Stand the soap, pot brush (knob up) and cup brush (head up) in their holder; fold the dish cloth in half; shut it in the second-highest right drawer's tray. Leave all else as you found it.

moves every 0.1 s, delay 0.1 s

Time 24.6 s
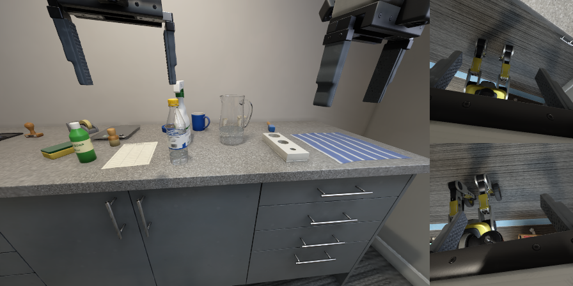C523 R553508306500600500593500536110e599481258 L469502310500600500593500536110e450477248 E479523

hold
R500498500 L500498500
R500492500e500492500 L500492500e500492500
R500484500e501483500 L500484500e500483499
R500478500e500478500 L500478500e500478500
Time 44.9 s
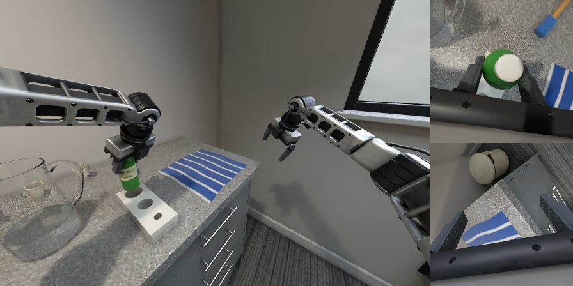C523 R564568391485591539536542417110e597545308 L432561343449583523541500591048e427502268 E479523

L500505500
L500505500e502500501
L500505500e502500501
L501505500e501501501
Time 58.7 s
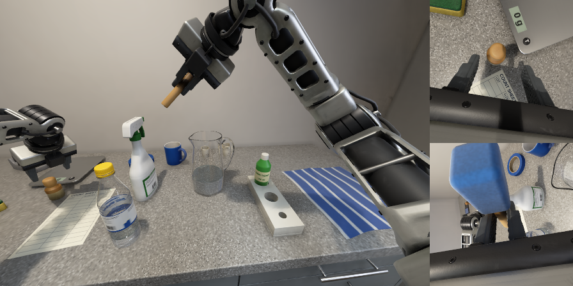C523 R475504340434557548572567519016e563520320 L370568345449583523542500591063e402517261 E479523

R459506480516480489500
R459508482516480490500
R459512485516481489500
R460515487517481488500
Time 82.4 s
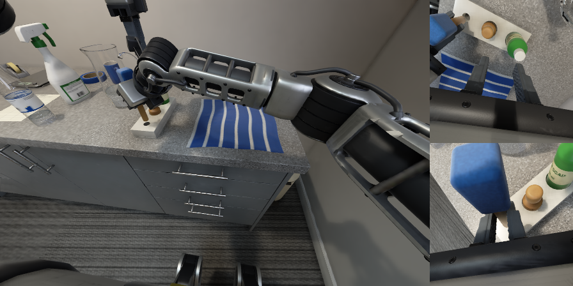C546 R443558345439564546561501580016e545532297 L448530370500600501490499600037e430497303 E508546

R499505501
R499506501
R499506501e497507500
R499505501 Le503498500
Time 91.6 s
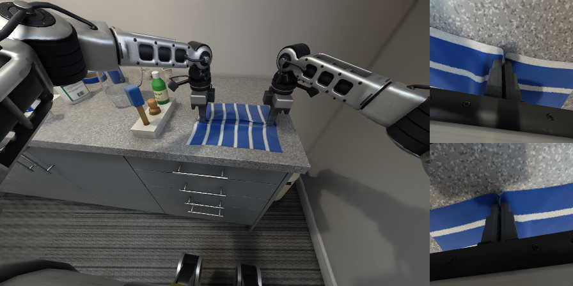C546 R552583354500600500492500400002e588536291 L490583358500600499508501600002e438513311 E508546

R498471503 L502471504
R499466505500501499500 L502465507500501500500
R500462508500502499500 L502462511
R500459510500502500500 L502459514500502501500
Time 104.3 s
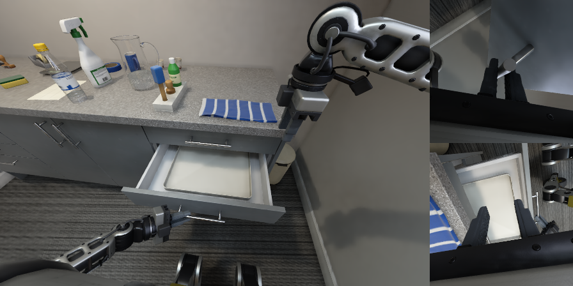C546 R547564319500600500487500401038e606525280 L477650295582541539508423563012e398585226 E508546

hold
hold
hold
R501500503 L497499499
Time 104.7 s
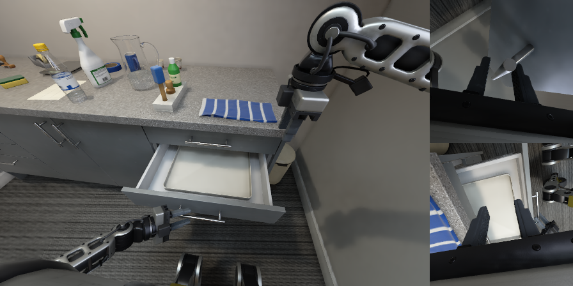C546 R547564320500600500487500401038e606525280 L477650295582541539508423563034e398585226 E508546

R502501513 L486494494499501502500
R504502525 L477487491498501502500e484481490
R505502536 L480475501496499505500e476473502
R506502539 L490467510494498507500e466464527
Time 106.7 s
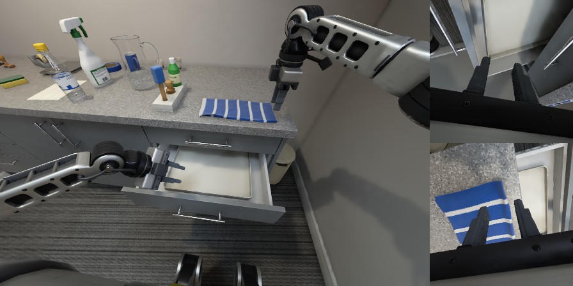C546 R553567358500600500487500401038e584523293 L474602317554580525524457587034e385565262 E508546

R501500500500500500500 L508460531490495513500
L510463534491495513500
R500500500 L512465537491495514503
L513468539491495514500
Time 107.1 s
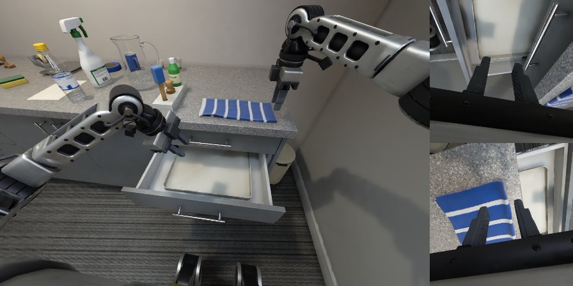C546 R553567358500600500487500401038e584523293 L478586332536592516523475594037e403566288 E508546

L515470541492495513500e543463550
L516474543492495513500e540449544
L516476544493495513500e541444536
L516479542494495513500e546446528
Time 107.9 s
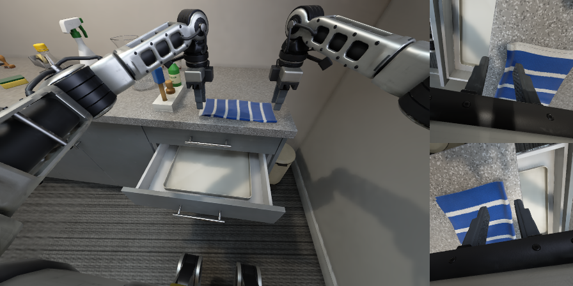C546 R553567358500600500487500401038e584523293 L490567364501600498514502599037e444530313 E508546

L502499506
hold
hold
hold
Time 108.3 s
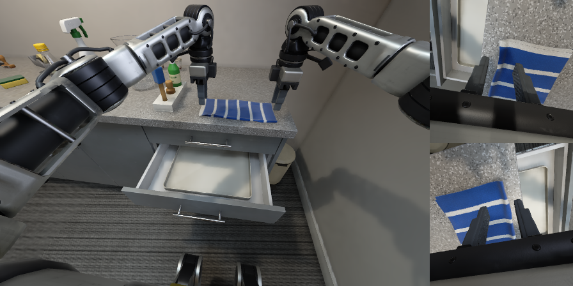C546 R553567358500600500487500401038e584523293 L491567366499600498513502599037e446529313 E508546

hold
R499513500 L501513501501501500500
R499526500 L502526501502501499500
R500533500 L502533501
R500530500 L501531500
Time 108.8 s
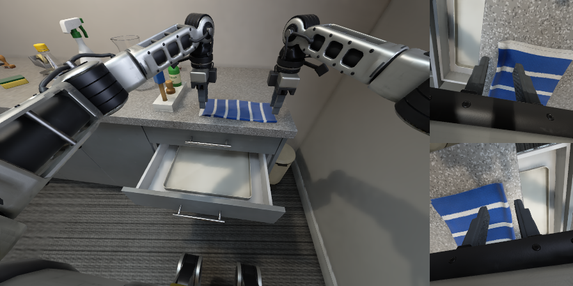C546 R553574358500600500486500401038e584528293 L491574366500600500514500599037e444534313 E508546

R500525500 L501524500
R500518500 L500517500
R500509500 L500509500
hold
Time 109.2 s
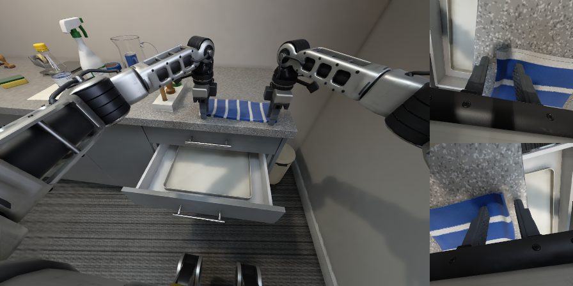C546 R553584358500600500486500401038e585532293 L492584366500600500514500599037e444538313 E508546

R500502500 L500502500
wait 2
L499502500
R500503500499500500493 L499502500499500500495
R500503501 L500503502
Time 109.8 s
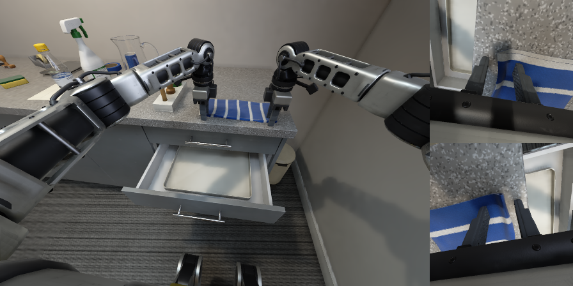C546 R553584358500600500486500401032e585532293 L492584366501600500514500599032e444538313 E508546

R500503502499500500494 L500503503500500500493
R500503503 L500503504
R500503504500500500490 L500503504499500501490
R500504505500500501490 L501503504499500501490
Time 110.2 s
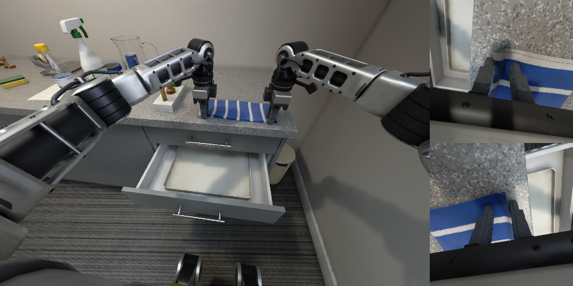C546 R553584359501600500487501401015e584532294 L492584368500600500514500599015e445538313 E508546

R501504504499500501496 L501504504499500500496
R501504504499500500500 L501504504
R501504504500500500494 L500504504500500500494
R501504504500500500500 L500504504500500500494
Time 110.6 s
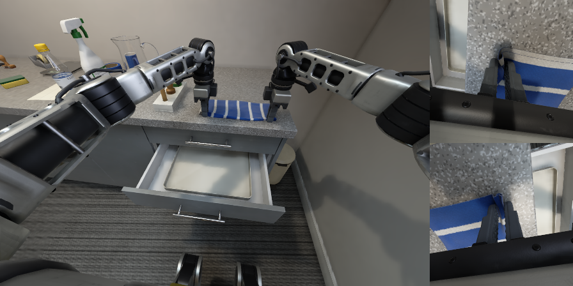C546 R553584361500600501487501401005e582532295 L492584369500600500514500599003e447537313 E508546

R502504504 L500504505
R502504505 L500504505
R501505504 L500504505
R501505503
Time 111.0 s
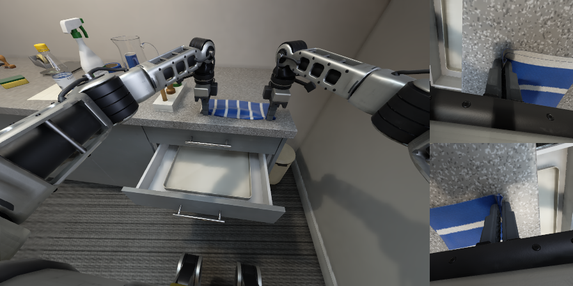C546 R553584362500600500487500401005e580531295 L493584371501600500514500599003e449537313 E508546

hold
hold
hold
R500494501 L499493501
R499483501 L499482501
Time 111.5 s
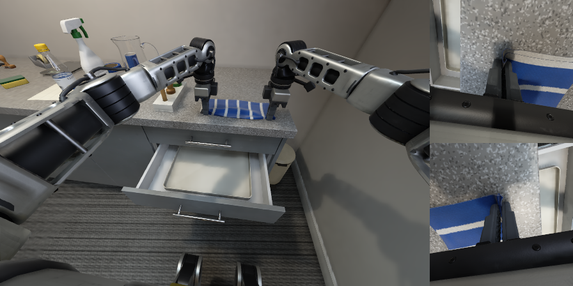C546 R553583362500600500487500401005e579531295 L492583371501600500514500599003e450536313 E508546

R498471499 L499471499
R497465496501500500500 L499465496501501500500
R497458495503500499500 L498458494503501500500
R495452492504500499500 L496452491504502499500
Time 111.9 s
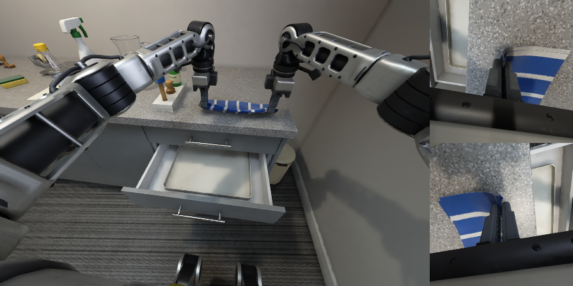C546 R552571361500600501487501401005e580524294 L492571370500600501515499599002e448529313 E508546

R491452483504500500500 L491452483504502499500
R487460474504500500500 L486459475504502500500e465480495
R482479465504500499500 L482479466504502499500e451480491
R478497458504499499500 L479498457504502499500e444490487
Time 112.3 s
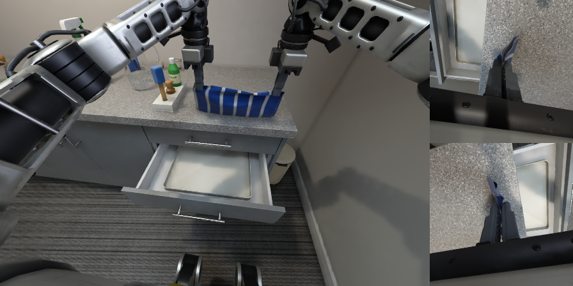C546 R548552353501600508487508401005e588517290 L488552361501600509518491598002e432520311 E508546

R477509454503499500500 L477511453503502499500e447504485
R477515453503500500500 L477516452502502499500
R477521455503500500500 L477521454502502499500
R478526458503500500500 L478526457503501499500
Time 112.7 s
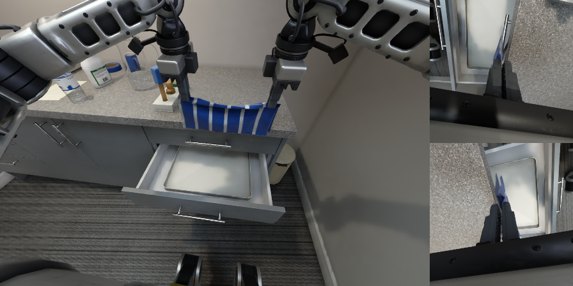C546 R538556333502599515488515402005e596520286 L478556341503599514521485597002e411524304 E508546

R482533466503500500500 L483533466503501499500
R487539475503500500500 L488539475503502499500
R491544484503500500500 L492544483503502500500
R494546490503499500500 L494546489503502499500
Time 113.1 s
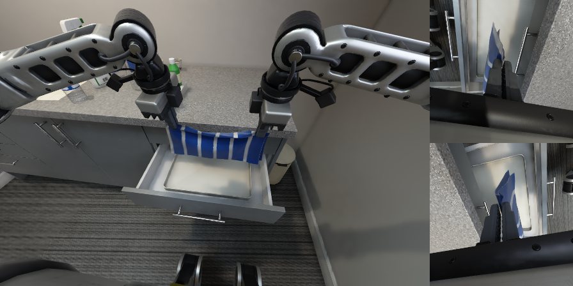C546 R531571320502598520488520403005e598527286 L471571328505598520523479595002e400532296 E508546

R496547492503499500500 L496547492503502499500
R496547493504500499500 L496547493503502499500
R496547494504500499500 L496547494503502499500
R496546494503500500500 L496547494503501499500
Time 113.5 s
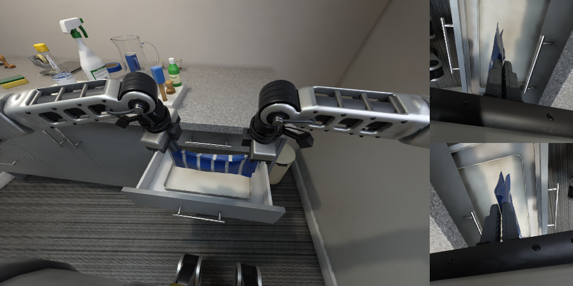C546 R529592316503597525488526404005e598538286 L469591324507597524525475593002e395541291 E508546

R496546494503499500500 L496547494503501499500
R496546494504499500500 L497547494504502499500
R496547494504500500500 L496547494504502499500
R497546495504500500500 L497545494504502499500
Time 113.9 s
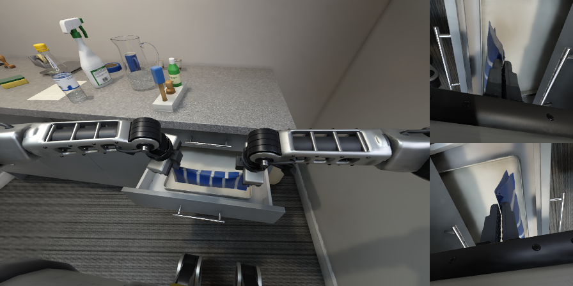C546 R528612314503595530489530405005e596549285 L468612322509595529527470591002e394549287 E508546

R498540503505500499500 L498539503505502499500
R500531513506499499500e493513500 L500532514506503498500
R503522524508499499500e494507501 L502523524507503498500
R504515530509499499500 L504515530508504497500
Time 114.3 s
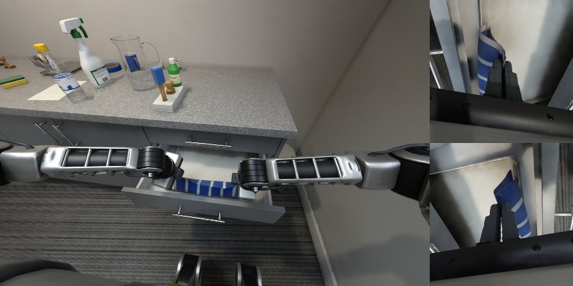C546 R527628317504593538490538408005e593556284 L467628325512593536529462588002e395555286 E508546

R505515532509500500500 L505514532508504497500
R505518533509500500500 L504518533508504496500
R505522532509499499500 L504522532509504496500
R504524531509499499500 L504524531509504496500
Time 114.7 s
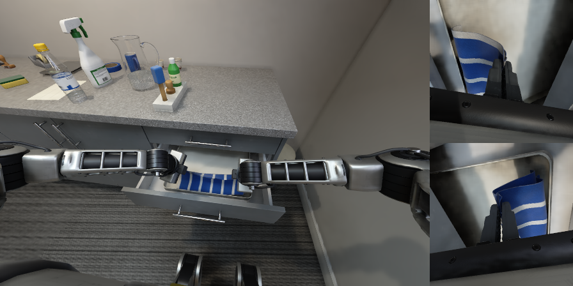C546 R529635331505587550491550414005e589560284 L469635339519587546532450581003e399560287 E508546

R504525530510499499500 L504524531509504496500e513513504
R504525530510499499500 L504525531509504496500
R504525529510499500500e483514500 L504525530509504496500
R504524528509500500500e476502509 L504523529508504496500e517522498
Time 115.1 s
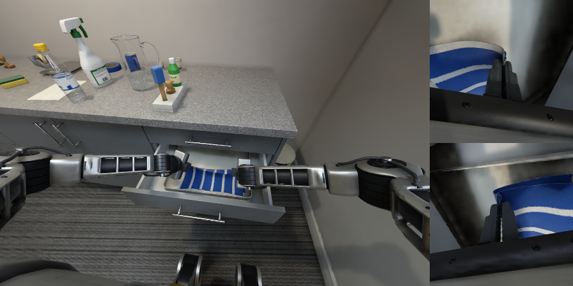C546 R531646344505579561493562421005e583566284 L471646352527579555534439571003e405567288 E508546

R503520523507500500500e472492515 L504518524507503497500e515525492
R502513518506500500500e474490513 L502514517505502498500e513524489
R502506510e485494507 L500508509503501499500
R501501504501500500500e495498503
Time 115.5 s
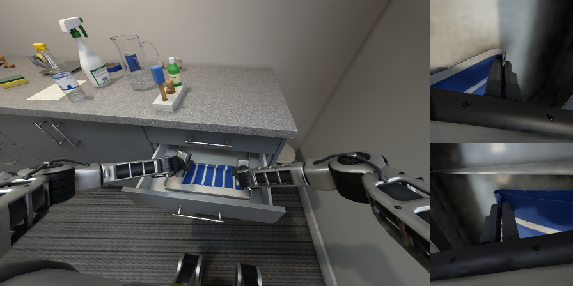C546 R532654354505572569494569428005e573563289 L472654361532573561534431564003e411575286 E508546

hold
hold
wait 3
L500501499
hold
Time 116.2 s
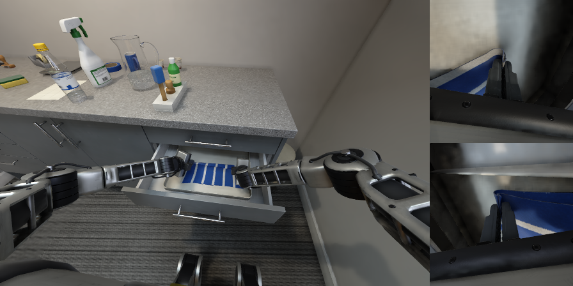C546 R532654354505572569493569428005e573563289 L472654362532572561534431564002e411575285 E508546

hold
hold
R500501500500500500519 L500501500500500500521
hold
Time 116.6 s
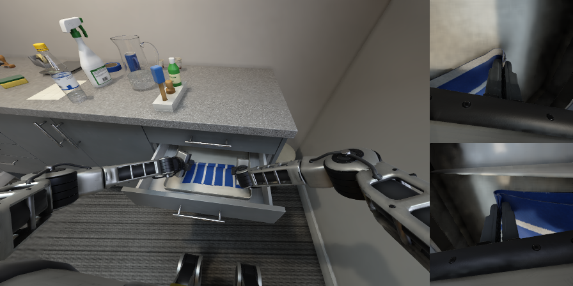C546 R532652355506571570494570429021e573563289 L472653362533571562534430563017e411575286 E508546

hold
hold
R500504499 L498504500
R501497504 L499496505
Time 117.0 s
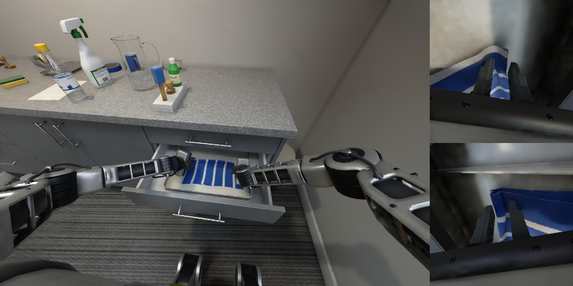C546 R532652355506571570494570429023e573563290 L472652362533571562534430563023e410575286 E508546

R501489506 L499488507
R501481504 L498480503
R499476494 L494475493
R498473482 L489471482
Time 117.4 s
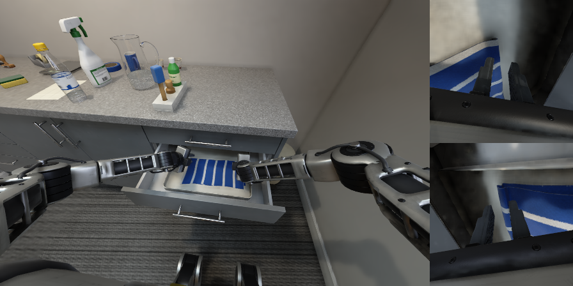C546 R533645355505572569494569428024e576557291 L471645362532572561534431564023e406570286 E508546

R499469473 L486470473500499499500
R503464469e522474500 L485472466499497497500
R507463470 L486477464498494495495
R512466475 L488486466496491493500e479500469
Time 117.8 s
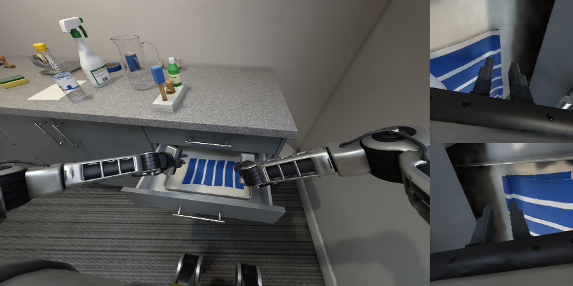C546 R534631342505572569494569428024e586547290 L465633349532572562528431566018e393565277 E508546

R515469478 L491492469496490492497e486515461
R517470481 L491494471496489491500e491522455
R517471482 L491495472496489492500e496524452
R517473483 L491495471496490492496e501523449
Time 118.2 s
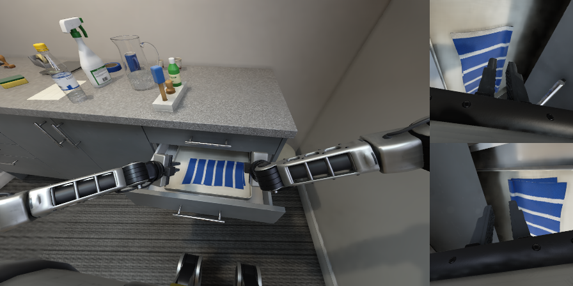C546 R541617333505572569494569428024e597538286 L461629335531572562509433573015e389572258 E508546

R516474483 L490495469496489491500e505522444
R516474484 L489495467496487491500e508519441
R513477486 L488495464496486491500e512515438
R511482489 L487494462495486490496e514508437
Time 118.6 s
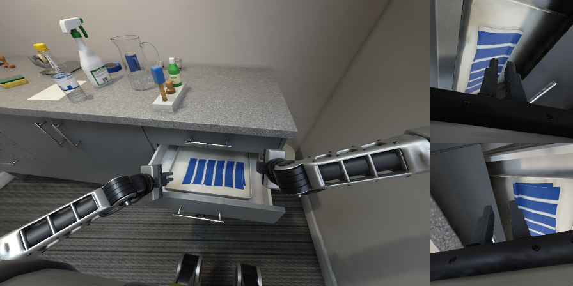C546 R547606326505572569494569428024e606530280 L456627321530572563486438577011e391580233 E508546

R507489493 L487494461495486489500e515501438
L487494461495485489495e515493441
L488496464495485489500e521492444
L490501469496486490500e529494447
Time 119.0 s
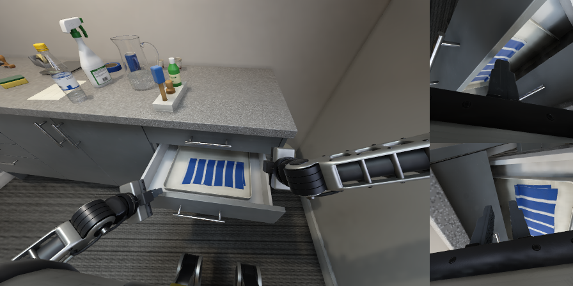C546 R549603324505572569494569428024e608528278 L451624304528572564460448576000e398577208 E508546

L493511477497489492500e533499458
L495522485498493494500e532504471
L497531495499496497500e530512486
L500535504e528519498
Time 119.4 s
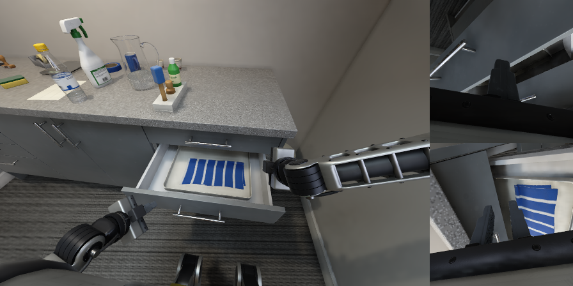C546 R549603325505572569493569428024e608528278 L448632297527571565447455572000e412579194 E508546

L501531508e524519505
L501525507e519515505
L501515504e511508504
Le504503502
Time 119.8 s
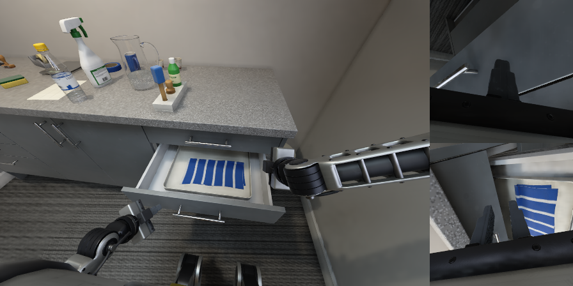C546 R549603325505572569493569428024e608528278 L448643300527571565447455572000e420585196 E508546

hold
hold
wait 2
L501500508
L503500518
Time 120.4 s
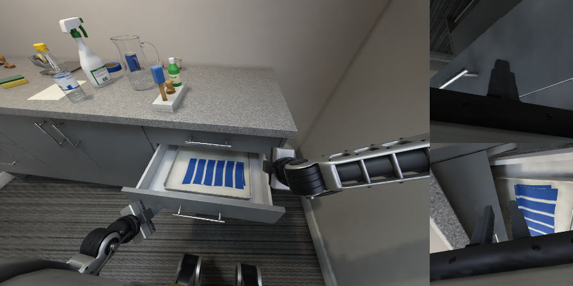C546 R549603325505572569493569428024e608528278 L448643301527571565447455572000e420586197 E508546

L504501528
L505500536
L506500544500500500500
L506500545
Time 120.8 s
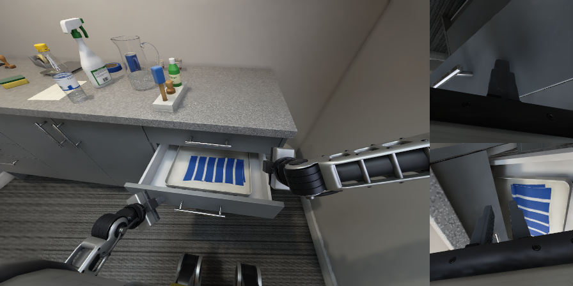C546 R549603325505572569493569428024e608528279 L450643314527572565447455572000e422595211 E508546

L506500544
L506500544
L506500544
L507500543
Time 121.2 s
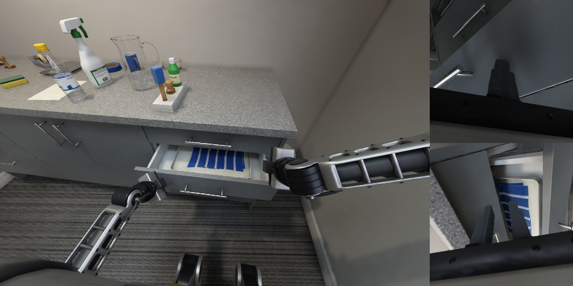C546 R549603325505572569493569428024e608528279 L453643333527572564447455572000e425601229 E508546

L507500543
L507500542
L506500540e512501538
L505500536
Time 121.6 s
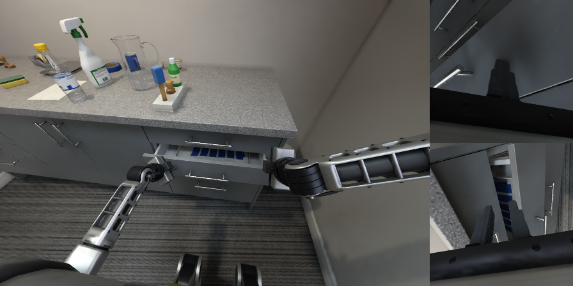C546 R549603325505572569494569428024e608528278 L456643353527572564447455572000e428602247 E508546

L504500529
L503500522
L502500516
L502500513
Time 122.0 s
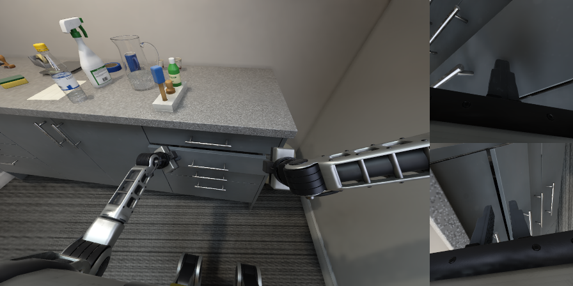C546 R549603325505572569494569428024e608528278 L457643363527572564447455572000e431601257 E508546

L502500512
L501500509
L500500505
L500500502
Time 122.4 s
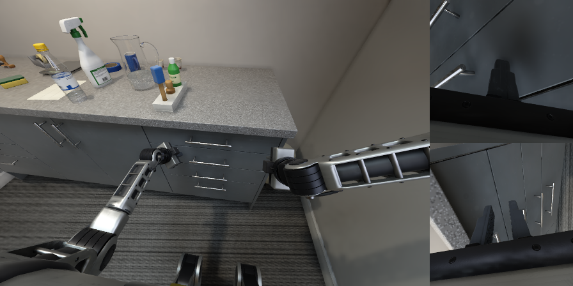C546 R549603325505572569494569428024e608528278 L457643367527572564447455572000e432600261 E508546

hold
hold
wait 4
L498498488
L497495474500500500517
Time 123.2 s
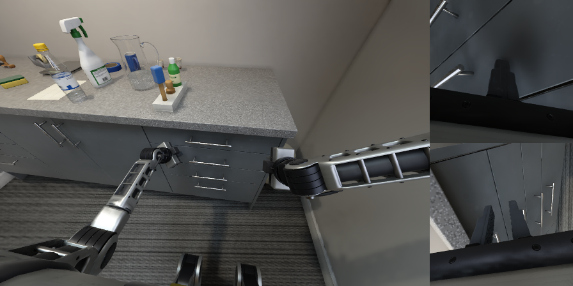C546 R549603325505572569493569428024e608528278 L457643367527572565447455572000e431600259 E508546

L495490463e491506464
L494483460500500500522e491504461
L494480461
L495480465500500500508
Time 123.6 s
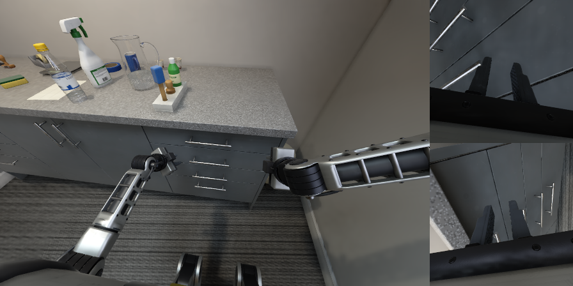C546 R549603325505572569493569428024e608528278 L455637351527572565447455572032e427602243 E508546

L496483473
L497488480
L499494490
hold
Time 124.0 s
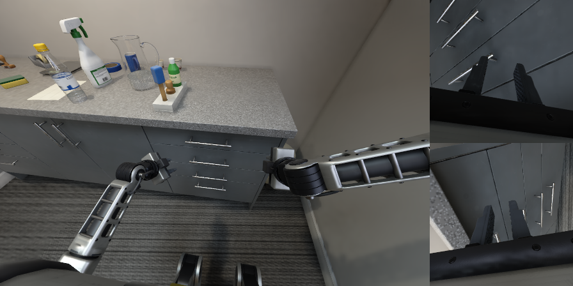C546 R549603325505572569493569428024e608528278 L454631340527571565447455572040e424601235 E508546

L500500500
hold
hold
hold
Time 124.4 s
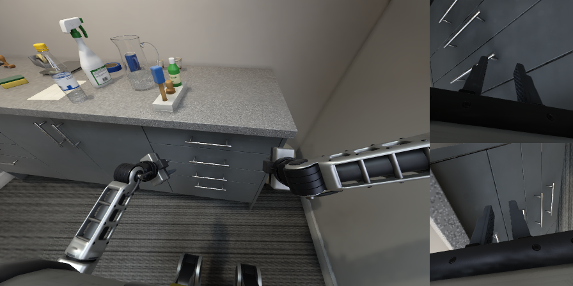C546 R549603325505572569493569428024e608528278 L454631340527572565447455572040e424601235 E508546

hold
hold
hold
hold
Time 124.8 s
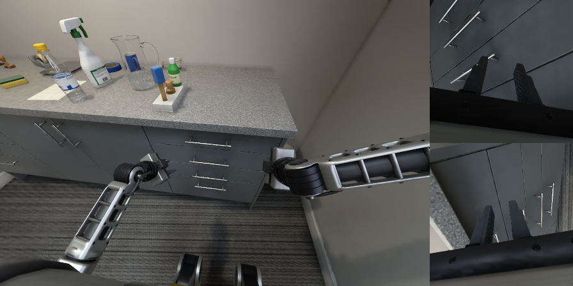C546 R549603325505572569493569428024e608528278 L454631340527572565447455572040e424601235 E508546

done
